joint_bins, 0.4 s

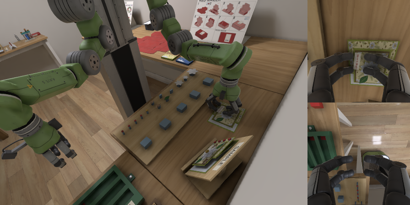R joints 56 -26 94 44 120 149 -117, 299 -515 910, 0 4 -100, -100 -1 0, 22, tips 18 -19 131, 18 19 130, -18 19 131, -18 -19 130. L joints -18 22 25 56 50 -132 -108, 561 37 803, -4 -1 -100, 100 9 -4, 22, tips 18 18 129, 18 -19 131, -18 -19 130, -18 18 130. Torso joints 680. Base. Camera 731 -429 1312, -60 43 -67, 70 69 -18

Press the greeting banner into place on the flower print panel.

128 128 128 128 128 128 128 44 128 128 128 128 128 128 128 128 128 128 128 128 128 129 127 127 128 129 127 0 128 121 124 128 136 124 128 136 124 128 119 123 128 128 128 128
